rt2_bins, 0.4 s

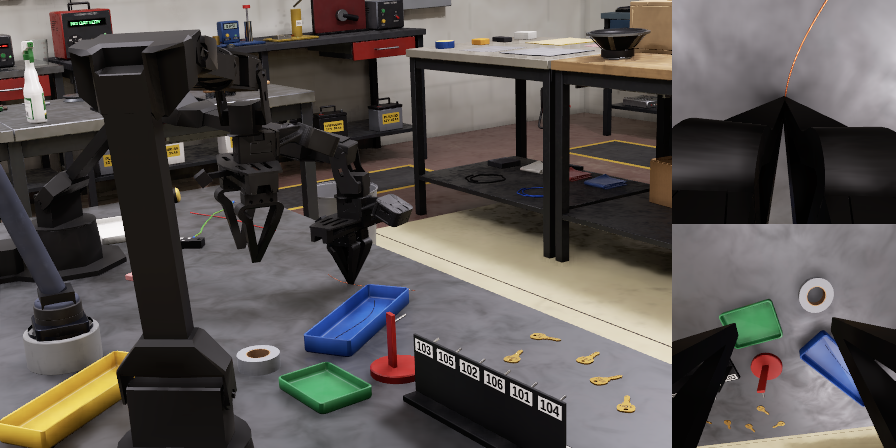R 215 -206 179, -2 -1 -100, 3 100 -1, 66. L 462 87 12, 0 -1 -100, 88 48 0, 0. Camera -95 -1285 497, 35 90 -26, 92 -38 -6

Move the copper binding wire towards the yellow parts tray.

0 128 128 128 128 128 128 0 116 123 172 128 129 126 255
